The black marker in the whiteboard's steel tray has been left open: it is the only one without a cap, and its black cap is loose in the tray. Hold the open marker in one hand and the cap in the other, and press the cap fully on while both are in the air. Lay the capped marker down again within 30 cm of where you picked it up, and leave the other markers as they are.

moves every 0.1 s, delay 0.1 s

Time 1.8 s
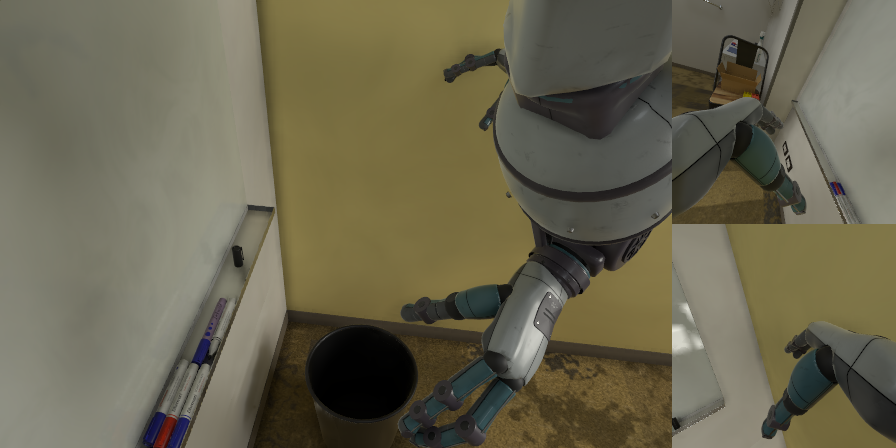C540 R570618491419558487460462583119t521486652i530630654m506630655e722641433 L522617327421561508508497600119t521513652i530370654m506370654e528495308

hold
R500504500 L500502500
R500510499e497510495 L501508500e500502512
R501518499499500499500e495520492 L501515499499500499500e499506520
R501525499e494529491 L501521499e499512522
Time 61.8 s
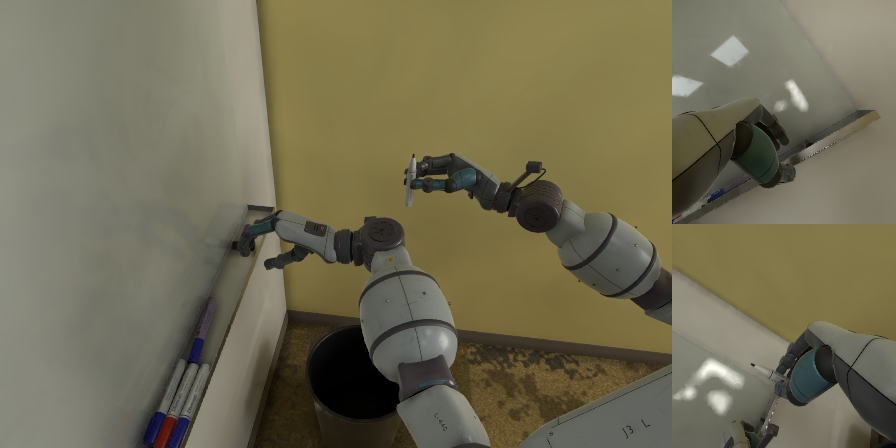C540 R542648460402500478478500598010t522542653i531572655m506573655e695696401 L464673430428568510568573490037t521471654i530414655m506413655e545657308

L497492504493512496500e485478484
L497490505491515495500
L496488506491517494500
L496488506491517493500
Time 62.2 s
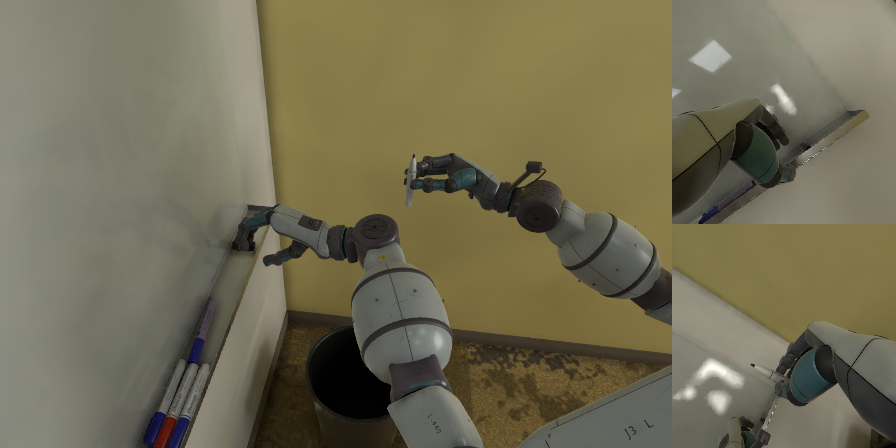C540 R542648460402500478478500598010t522542653i531572655m506574655e695696401 L463670432432572514568569475037t521471654i530414655m506413655e541651303

L495488506491517493500
L495488506491517493500
L496488506491517493500
L496489506491518494500e483464492
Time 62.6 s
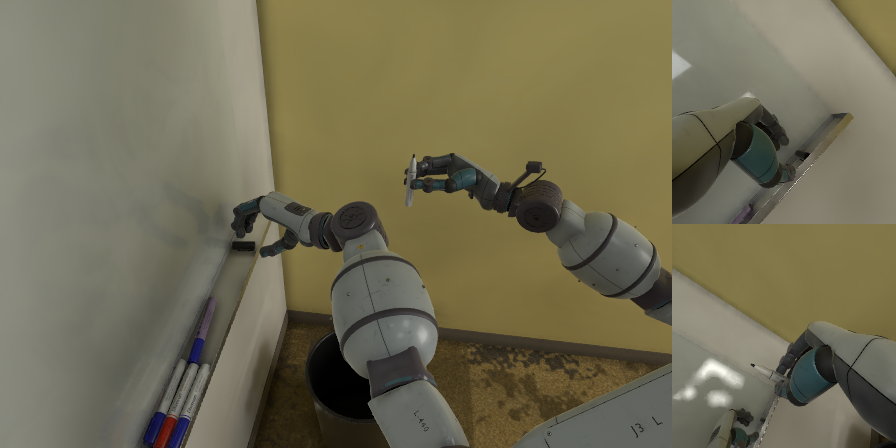C540 R542648460402500478478500598010t522542653i531572655m506574655e695696401 L462666434442580518565558451037t521471654i530414655m506413655e534639298

L496488507490518493500
L495489507490517493500
L495490507491517493500
L495493506491517493500
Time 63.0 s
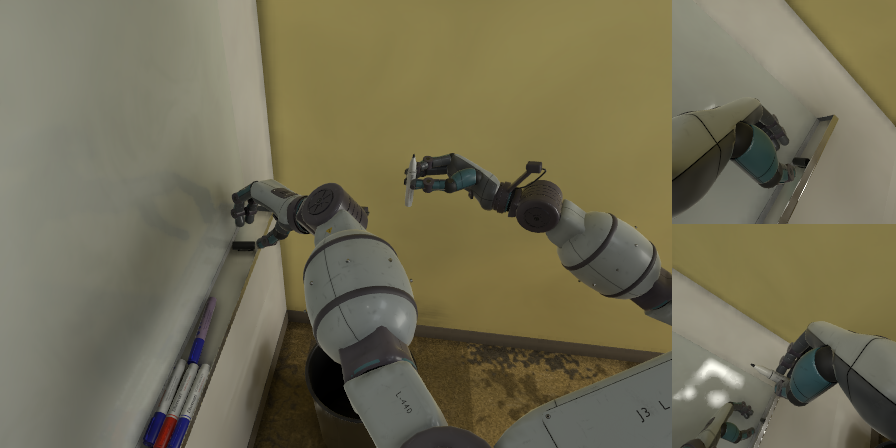C540 R542648460402500478478500598010t522542653i531572655m506574655e695696401 L461662437453587518555544429037t521471654i530414655m506413655e528626297

L495496506491517493500
R500500500 L495499506491517493500
L495503506491518493500
L493505505490517493500
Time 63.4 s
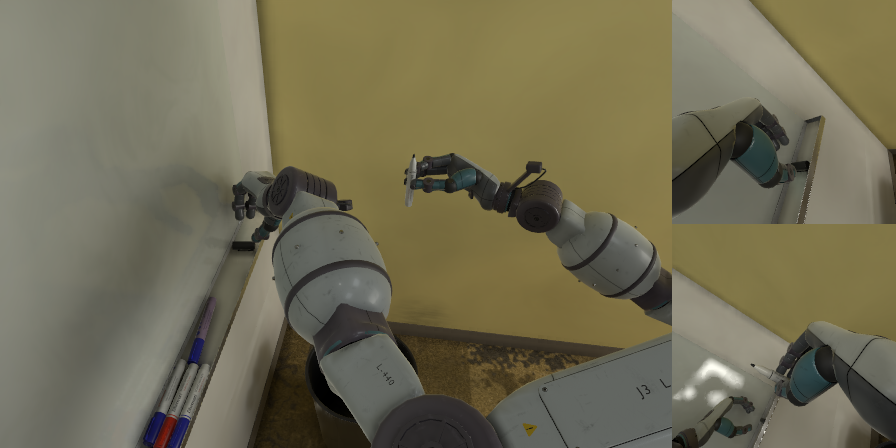C540 R542648460402500478478500598010t522542653i531572655m506574655e695696401 L459661439464592515540530414037t521471654i530414655m506413655e524617299

L493506506490517493500
L494507506490517493500
L494507505491517493500
L495507505491516494500
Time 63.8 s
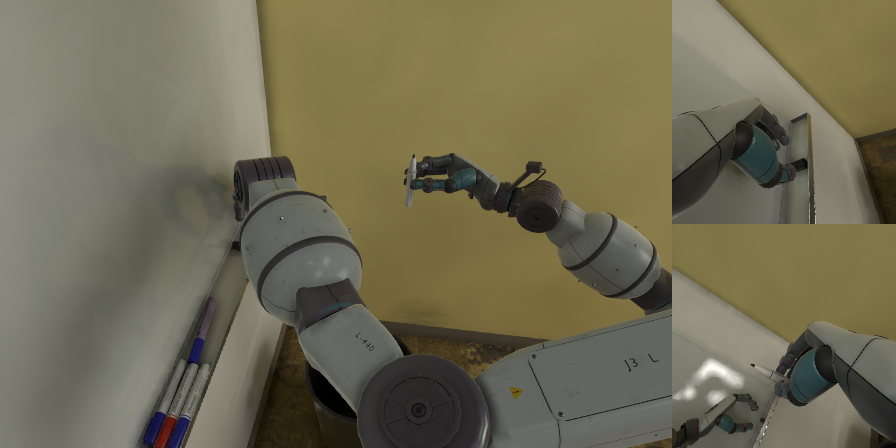C540 R542648460402500478478500598010t522542653i531572655m506574655e695696401 L457664441476597509521514403037t521471654i530414655m506413655e521613308

L496505505493513495500
L497504504494510496500
hold
hold
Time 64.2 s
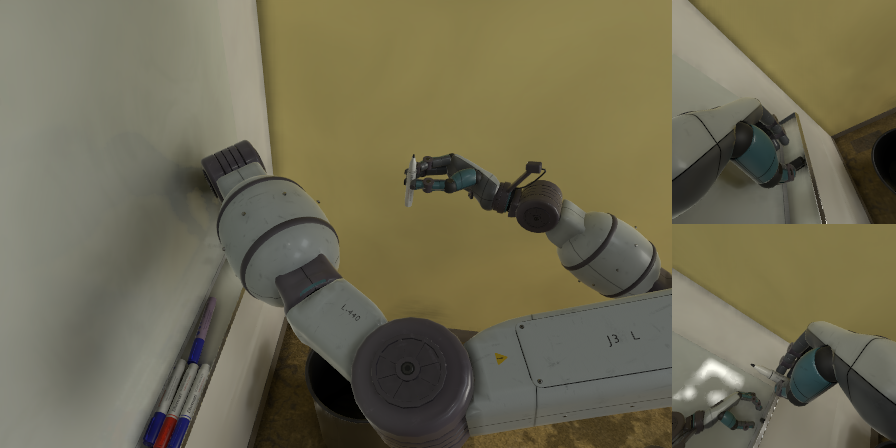C540 R542648460402500478478500598010t522542653i531572655m506574655e695696401 L456666443484599503503503400037t521471654i530414655m506413655e520613319

L500500499500500500500
hold
L500500500
L499502500
L499505499
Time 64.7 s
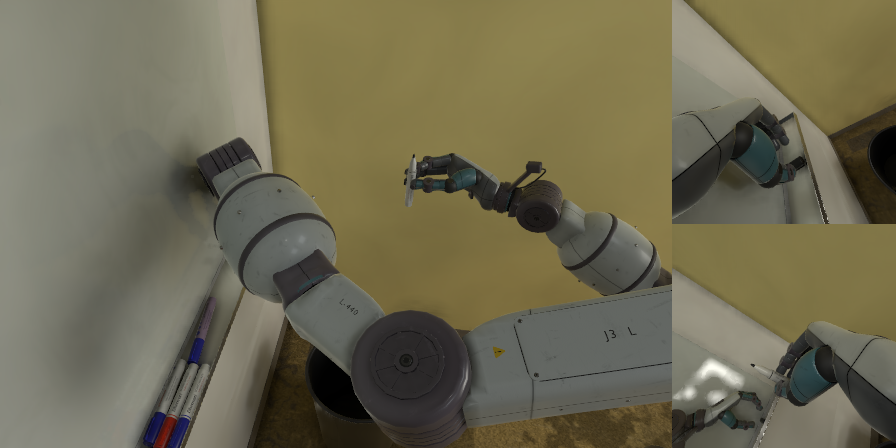C540 R542648460402500478478500598010t522542653i531572655m506574655e695696401 L456666443485599502501502400037t521471654i530414655m506413655e520613321

L498510499
Rt503525491m501491496 L497514498
L497515498e500502501
L498515498
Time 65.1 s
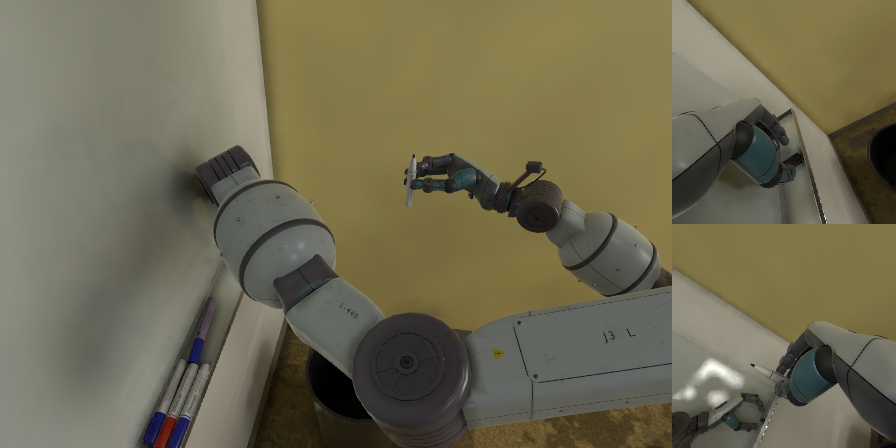C540 R542648460402500478478500598010t522542653i531572655m506574655e695696401 L455671442485599502501502400037t521471654i530414655m506413655e521615321

L499512499
L500510500
L500507500
L500506500
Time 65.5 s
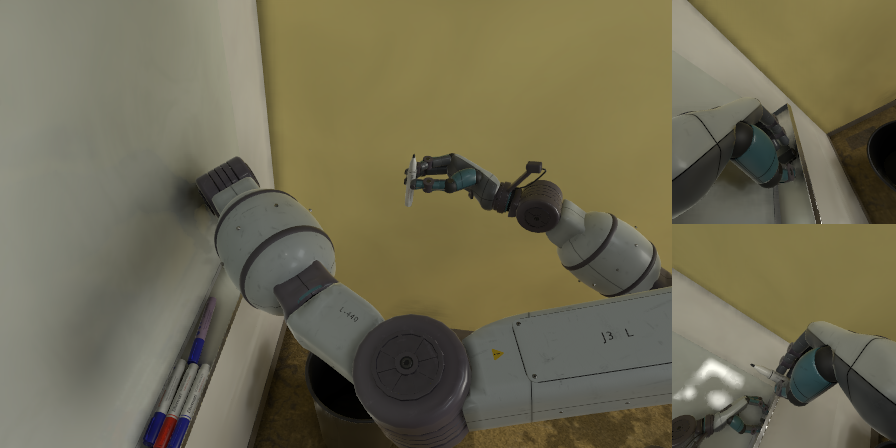C540 R542648460402500478478500598010t522542653i531572655m507574655e695696401 L454675442485599502501502400037t521471654i530414655m506413655e521616321

L500504500
hold
hold
L500502500t501497500i500502500m499503500
L500501500t500494500i500505500m499506500
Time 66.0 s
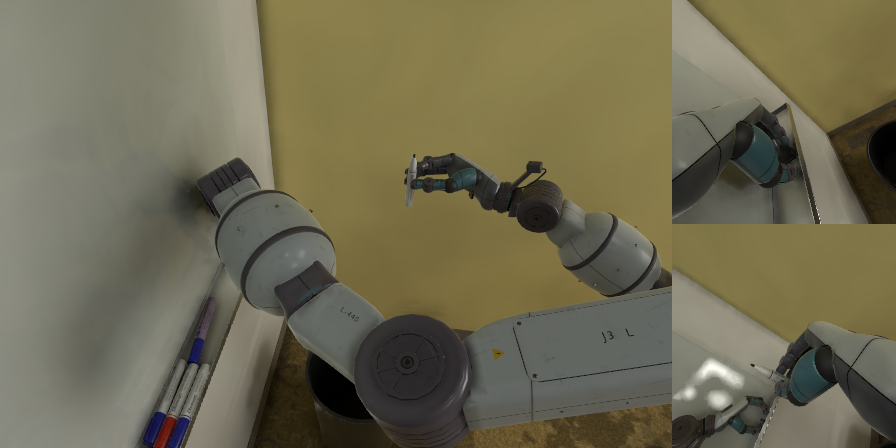C540 R542648460402500478478500598010t522542653i531572655m507574655e695696401 L454675442484599502501502400037t521471654i530414655m506413655e521616322

hold
Lt500494500i500505500m500506500
Lt500494500i500505500m500506500
Lt501494500i500505500m500506500
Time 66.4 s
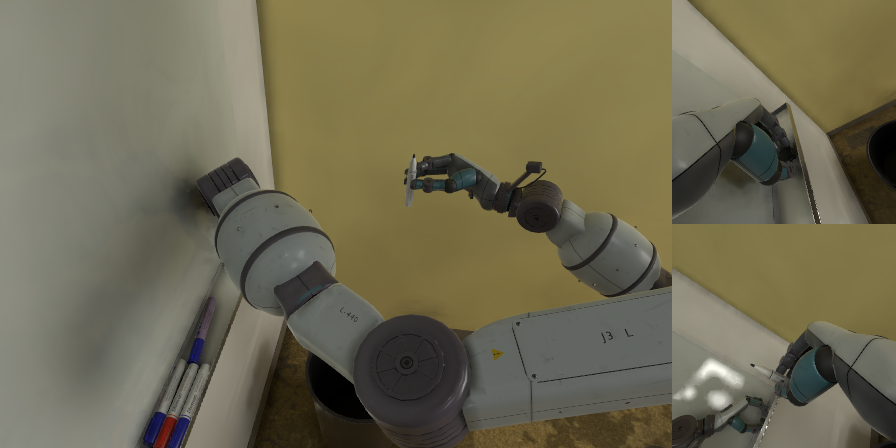C540 R542648460402500478478500598010t522542653i531572655m507574655e695696401 L454675442484599502501502400026t521466654i530419655m505419655e521616321

Lt501494500i500505500m500506500
L500501500t501494500i500505500m500506500
Lt500494500i500505500m500506500
Lt500496499i500502500m500502499
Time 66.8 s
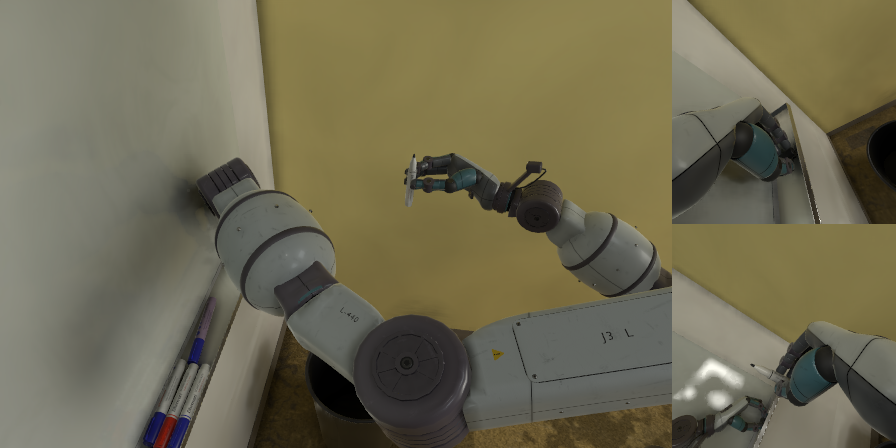C540 R542648460402500478478500598010t522542653i531572655m507574655e695696401 L454675442484599502501502400015t521460654i530424655m505426655e521616321

Lt501492497i500504498m501502498
Lt501487495i500506497m501504497
L500501500t501486496i500507497
Li500508498m500505498
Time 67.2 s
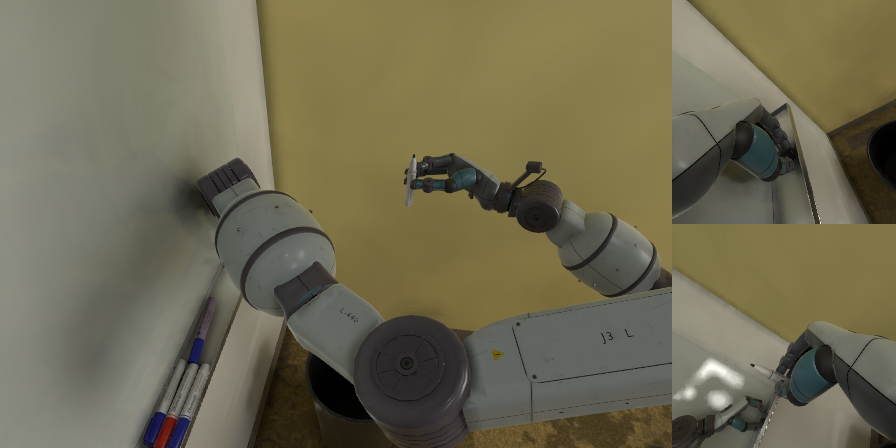C540 R542648460402500478478500598010t522542653i531572655m507574655e695696401 L454675442485599502501502400012t521459653i530425654m506427655e521616321

hold
L500498500
L501494500
L501491500
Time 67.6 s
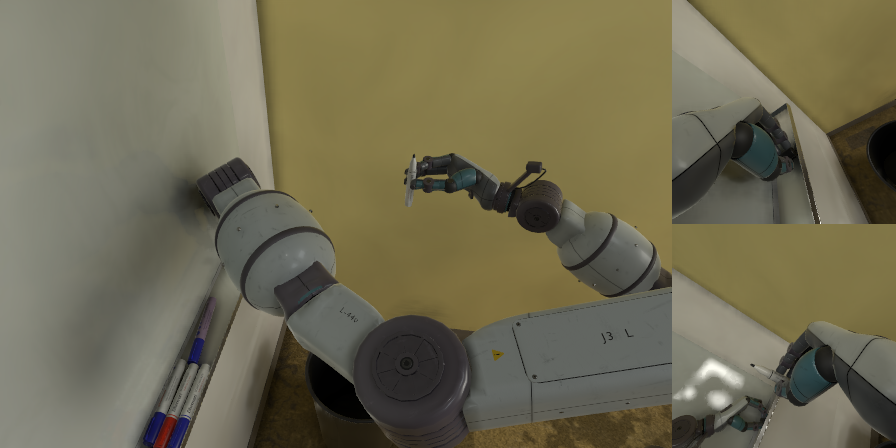C540 R542648460402500478478500598010t522542653i531572655m507574655e695696401 L454675442485599502501502400012t521459653i530425655m506427655e521616321

L502489500
L502489499
L501488499
L500491499
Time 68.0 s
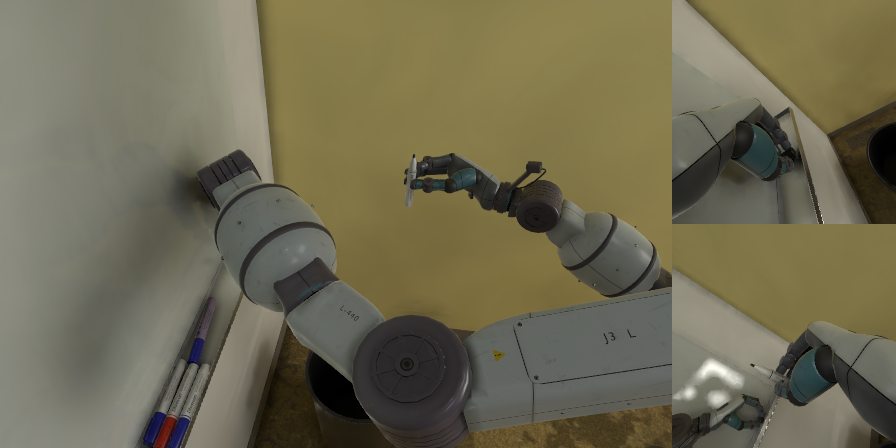C540 R542648460402500478478500598010t522542653i531572655m507574655e695696401 L455671442484599502501502400012t521459653i530425655m506427655e521615320

L500495500
Rt504525491i498483493
hold
hold
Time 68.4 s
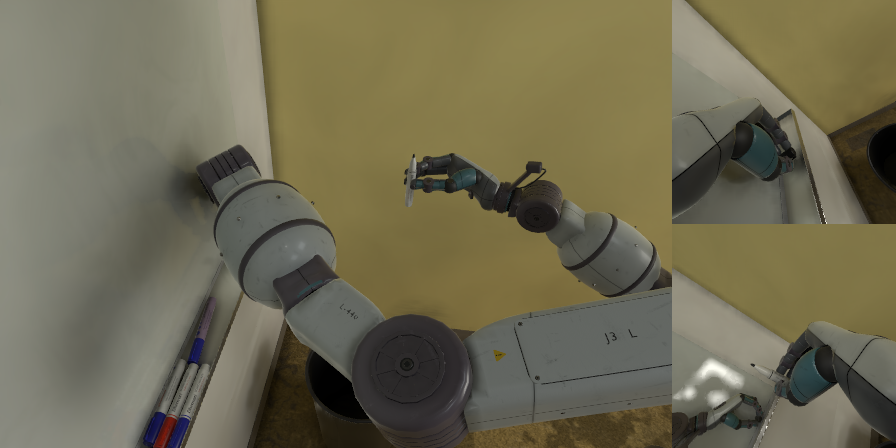C540 R542648460402500478478500598010t522542653i530572655m507573654e695696401 L455669442484599502501502400012t521459653i530425655m506427655e521614320

L505495499501499498500
L510489498503497496500
L516482496506494493500
L521478496508492491500
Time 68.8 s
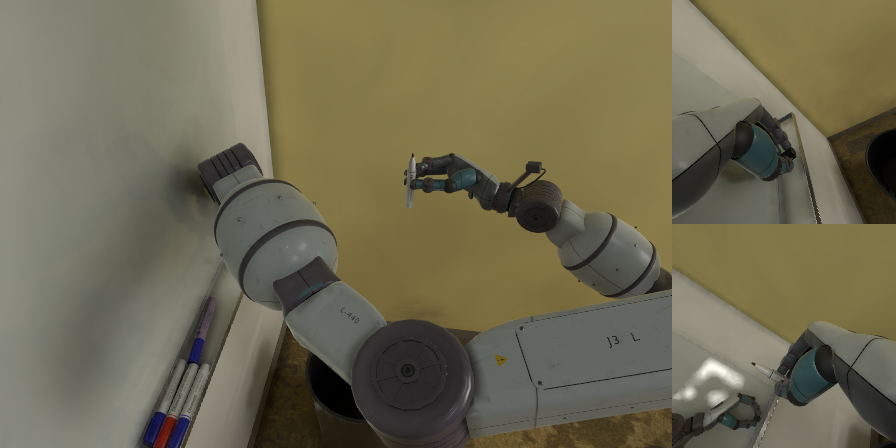C540 R542648460402500478478500598010t522542653i529572655m507573654e695696401 L458666441488599504504505400012t521459653i530425655m506427655e521614318

L525476495509491489500e501493471
L527475496510490488500e501491470
L528478497511490487500
L528481498511490487500
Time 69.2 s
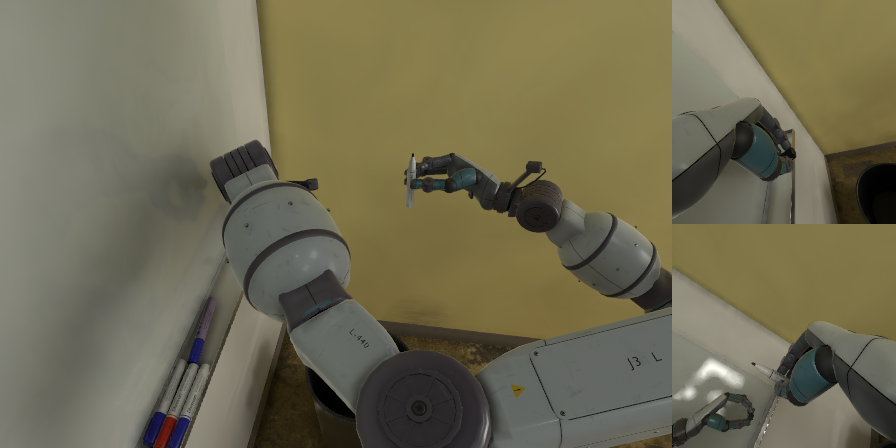C540 R542648460402500478478500598010t522542653i529572655m507573654e695696401 L468657440501599516519515403012t521459653i530425655m506427655e521611307

L527482499511490486500
L528483499511490486500
L528483499511490486500
L528484499511489487500
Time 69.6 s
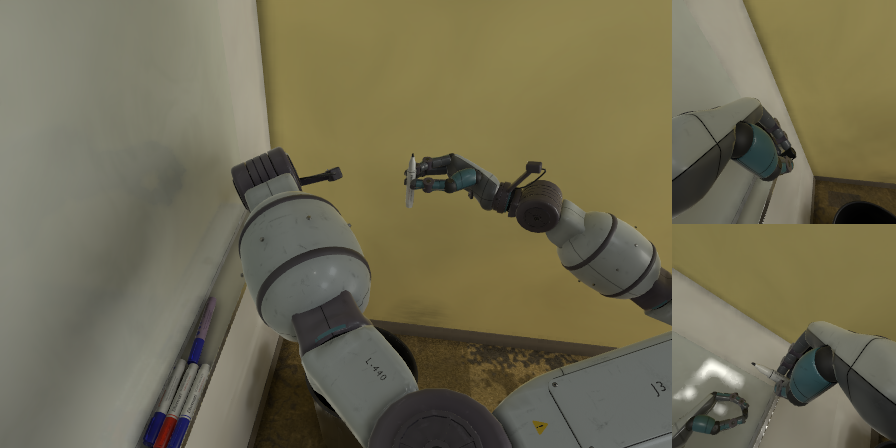C540 R542648460402500478478500598010t522542653i529572655m507573654e695696401 L480649440515594532536525410012t521459653i530425655m506427655e523610296

L528483499511489487500
L529484499511490487500
L529484499511490487500
L529484499511490487500
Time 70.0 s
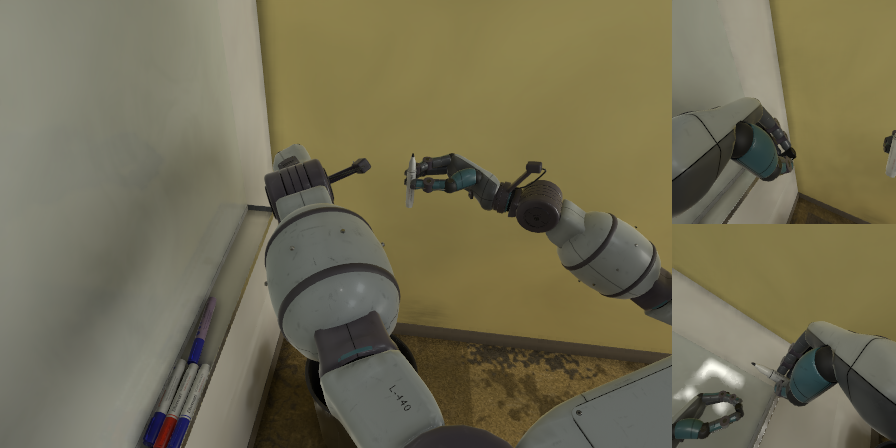C540 R542648460402500478478500598010t522542653i529572655m507573654e695696401 L492641441525584548554529421012t521459653i530425655m506427655e525606285

L529484500511489487500
L528485500511489487500
L529485500511489487500
L530485500511490487500
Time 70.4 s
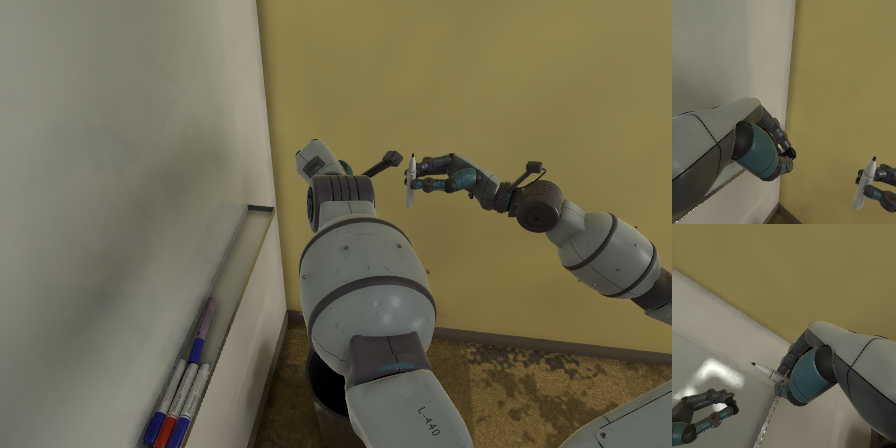C540 R542648460402500478478500598010t522542653i529572655m507573654e695696401 L504634441530571564570529435012t521459653i530425655m506427655e527603277

Rt502525491i500483494m500493497 L530484500511490487500
L529485500511490487500e509517490
L528485500511489487500e510523492
L529485500511489487500
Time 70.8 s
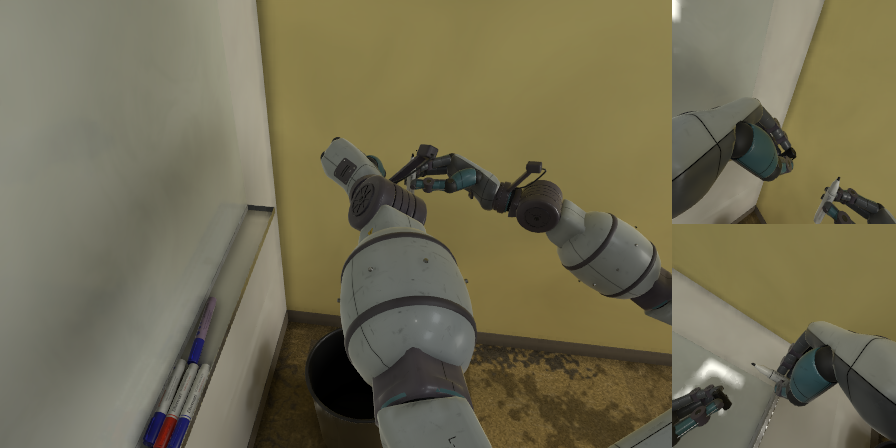C540 R542648460402500478478500598010t522542653i529572655m506573654e695696401 L516627441531555578583524450012t521459653i530425655m506427655e530606272

L530485500511489487500
L530485501511489487500
L530487503511489487500
L529490507511490487500
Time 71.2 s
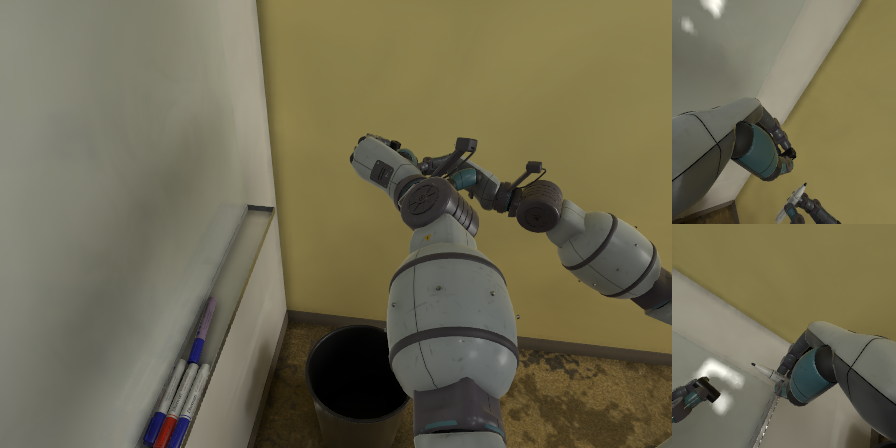C540 R542648460402500478478500598010t522542653i529572655m506573654e695696401 L528620442527537589593515466012t521459653i530425655m506427655e536622271

L525496514510490488500
L521503521509491489500e529569542
L515509527508493491500e527559544
L509513528506495494500
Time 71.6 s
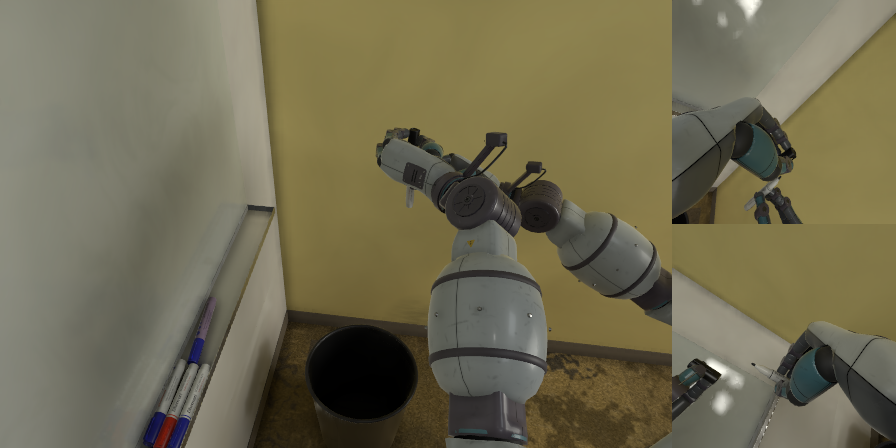C540 R542648460402500478478500598010t522542653i529572655m506573654e695696401 L537618447519521596598503480012t521459653i530425655m506427655e546649282

R500500500 L505512524504496496500
L504510518502497497500
L502505510
hold
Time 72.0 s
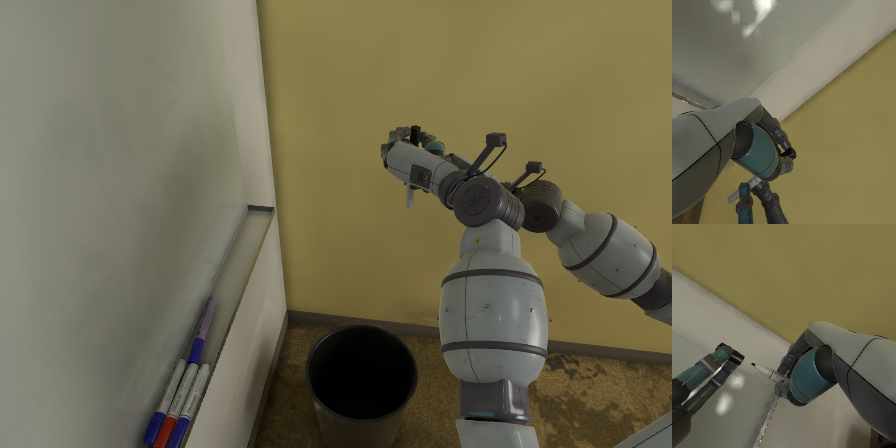C540 R542648460402500478478500598010t522542653i529572655m506573654e695696401 L539622456515515598599499485012t521458653i530425655m506427655e555664296

hold
hold
L500504500502500500500
R500500500 L501508501504500501500
L501510501505500501500
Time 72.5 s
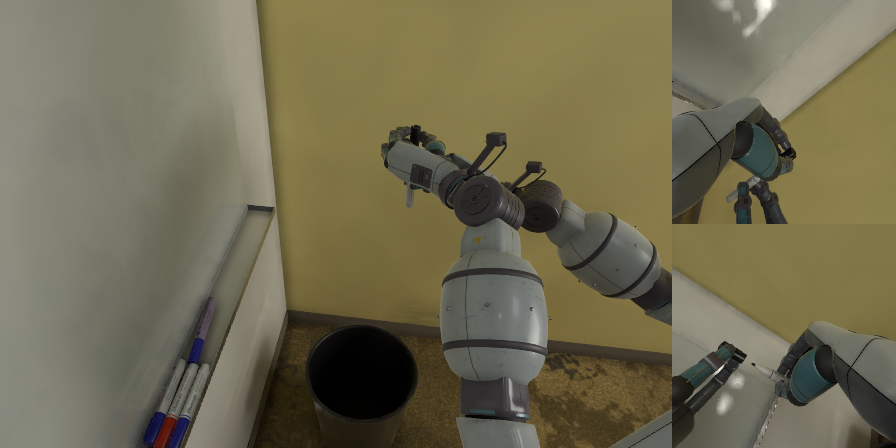C540 R542648460402500478478500598010t522542653i529572655m506573654e695696401 L539622457515514598599499485012t521458653i530425655m506427655e556665297

L501509500
L500509500502500500500
L500509500e505504497
L500509500
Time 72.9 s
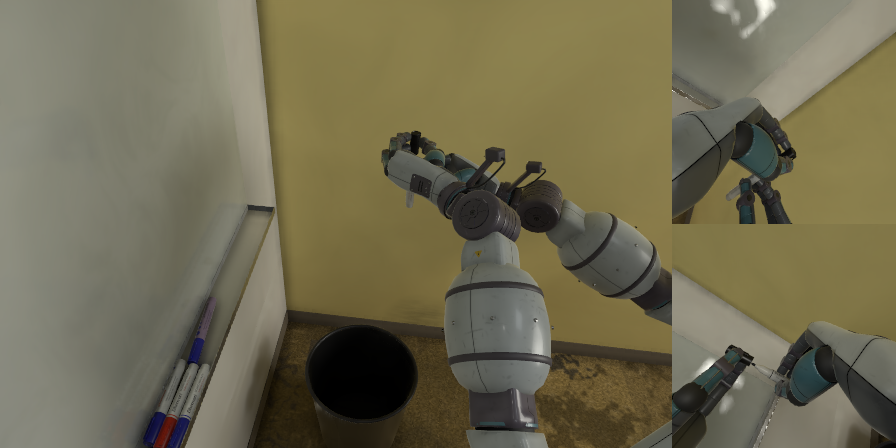C540 R542648460402500478478500598010t522542653i529572655m506573654e695696401 L539626457515510598599500485012t521459653i530425655m506427655e561670296

L501508500t502488496i500508497
L500508500
L500508501
hold
